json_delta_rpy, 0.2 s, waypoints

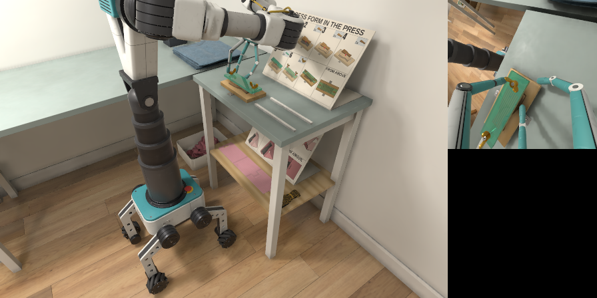R 461 46 847, -48 5 -88, 87 -8 -48, 77, tips 0 -47 199, 38 22 199, -38 22 199. Base. Camera -245 -922 1382, 41 65 -63, 82 -57 -5

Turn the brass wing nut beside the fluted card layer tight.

{"arm": {"position": {"x": 5.8, "y": 13.7, "z": 0.0}, "rotation": {"roll": 0.0, "pitch": -0.1, "yaw": -0.2}, "grip": 0.45, "thumb": {"thumb_x": 0.0, "thumb_y": -1.6, "thumb_z": 0.1}, "index": {"index_x": 0.2, "index_y": 0.3, "index_z": -0.3}, "middle": {"middle_x": -0.1, "middle_y": -0.1, "middle_z": -0.3}}}
